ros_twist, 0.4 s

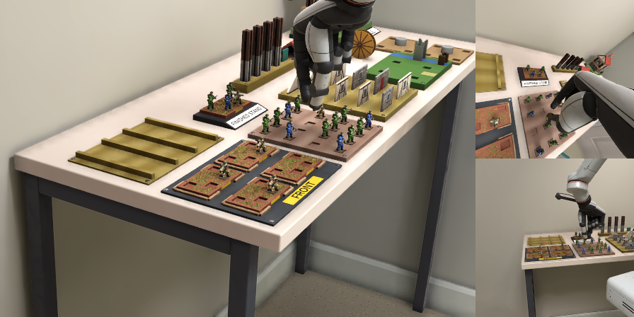R 561 -2 75, 0 -1 -100, 47 -88 1, 3, tips 22 48 176, 23 84 177, 9 62 104, -14 57 93, -30 56 84. Camera 427 1264 501, 18 -90 -40, -98 -22 5

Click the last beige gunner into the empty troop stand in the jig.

twist: {linear: {x: -0.024, y: -0.177, z: -0.009}, angular: {x: -0.02, y: -0.01, z: -0.51}}
gripper: {position: 0.003}
thumb: {thumb_x: 0.000, thumb_y: 0.004, thumb_z: -0.001}
index: {index_x: 0.000, index_y: -0.006, index_z: -0.001}
middle: {middle_x: 0.001, middle_y: 0.000, middle_z: -0.001}
ring: {ring_x: 0.001, ring_y: 0.001, ring_z: -0.002}
little: {little_x: 0.000, little_y: -0.001, little_z: 0.001}
